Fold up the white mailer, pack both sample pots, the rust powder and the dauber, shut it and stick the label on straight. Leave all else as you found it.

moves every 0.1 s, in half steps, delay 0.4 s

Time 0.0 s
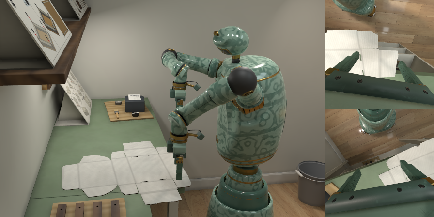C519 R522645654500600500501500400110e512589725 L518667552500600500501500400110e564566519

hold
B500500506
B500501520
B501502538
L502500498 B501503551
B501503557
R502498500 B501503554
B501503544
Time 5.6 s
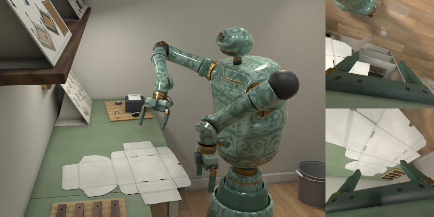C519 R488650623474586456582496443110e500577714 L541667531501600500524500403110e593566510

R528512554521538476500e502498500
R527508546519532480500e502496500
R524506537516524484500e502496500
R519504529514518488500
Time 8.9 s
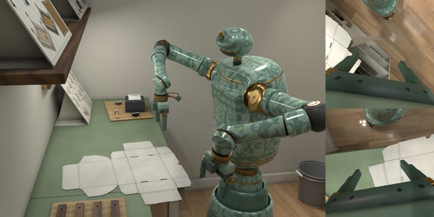C519 R500659650500600500525500403110e502575717 L548668528490598519559521422110e620589504

L467496552504516499500e449536492
L468492548502516500500e444518495
L466486546498520500500e436510496
L469486538492520499500e438506498
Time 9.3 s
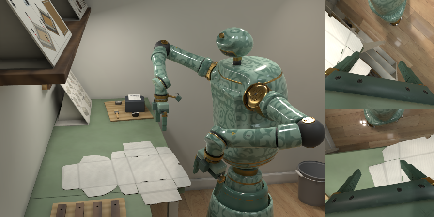C519 R500659650500600500525500403110e502575717 L542670539491595529555529422110e616602502

L474486531490518499500e437494502
L477482523488516499500e441484503
L480480516486516500500e449478504
L483482510484514500500e453474506
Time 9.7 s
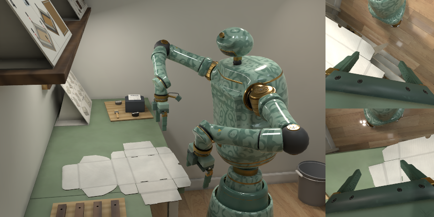C519 R500659651500600500525500403110e502575717 L535669549495595529545528415110e604608501

L485482504484512500500e459472507
L486480500484510500500e463470507
L488482497484508500500e471468506
L491484493484506500500e473470509
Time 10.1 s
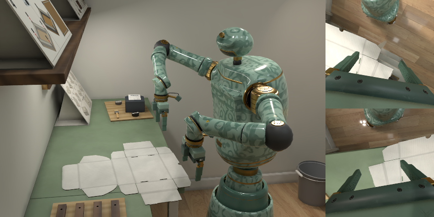C519 R500659651500600500525500403110e502575717 L530665554499598520534519408110e591605502

L493484493486506500500e481474506
L495488495490504501500e485480506
L497492496492502499500
L499494496496502500500
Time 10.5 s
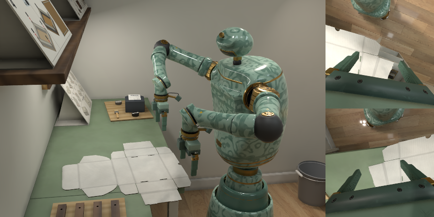C519 R500659650500600500525500403110e502575717 L527662553500600508527507404110e583599503

hold
hold
hold
hold
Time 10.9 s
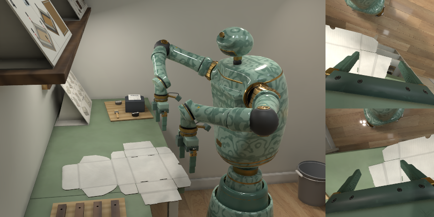C519 R500659651500600500525500403110e502575717 L526659552500600500525500403110e580594504

hold
hold
L502498500
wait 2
R502520500500500500467 L500520500498500500467
R502544500500502500460 L500544500498500500460
R500560500500502500460 L500562502500500500460
R500564500498500500460 L500566500500500502460
R502558500498500500460 L502560500500500502460
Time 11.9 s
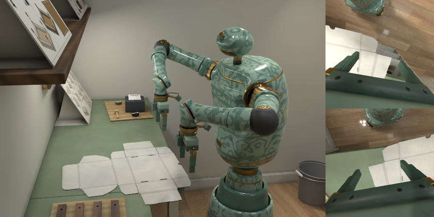C519 R500659651500600500525500403110e502575717 L526659552500600500524500403110e580594504

R502546500500500500461 L502546502500500500461
R502526500500500500500 L502526500
R502508500
L502498500500500502500
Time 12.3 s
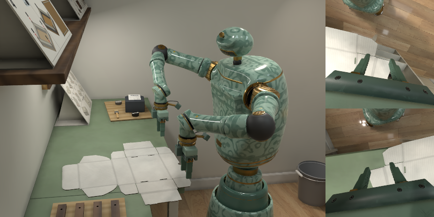C519 R500671650500600500524500403039e499583715 L526671552500600500524500403039e578599505

hold
L500500500
R500504500 L500504500
R498522498 L502522500
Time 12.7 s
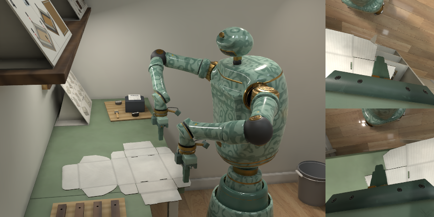C519 R500677650500600500524500403000e497587713 L526678552500600500524499403000e577602505

R498542498 L502540500500498500500
R498546498 L500544500
R500534496 L500534504
R505518489 L499518512
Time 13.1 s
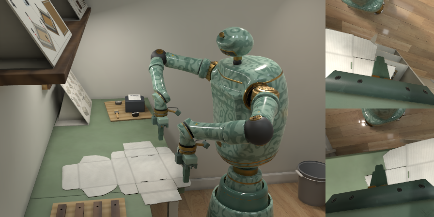C519 R500678650500600500524500403000e497587713 L526678552500600500524500403000e577602505

R502498500500500500510 L502498500
R502502500500500500505
hold
hold
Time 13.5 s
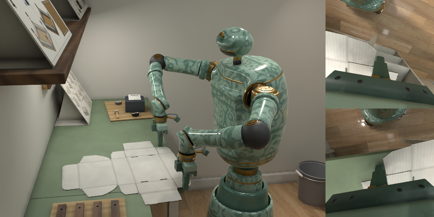C519 R499686650500600500524500403000e496593711 L526687552500600500525499403000e575606506

hold
R500500500 L500500500
R501500494 L498500500
R501502490 L496500500500502498500
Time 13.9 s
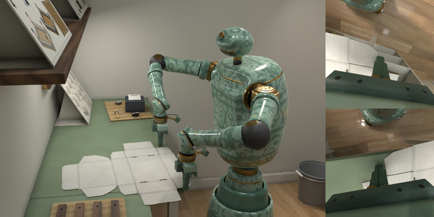C519 R500686650500600500524500403000e496593711 L526687552500600500525500403000e575606506

R503502488 L496500503
R503502488 L497500506
hold
hold
